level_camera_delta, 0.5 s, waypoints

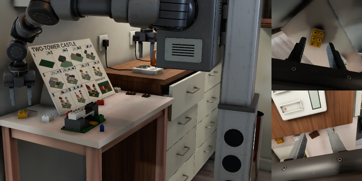R 55 259 1796, 0 100 -1, 89 0 -46, 48. L -435 379 1344, -3 99 14, 97 -1 22, 48. Base. Camera 441, 0 24 97, 100 -1 0

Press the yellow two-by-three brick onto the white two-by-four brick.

R500499499 L499519503501503501500 B500500500
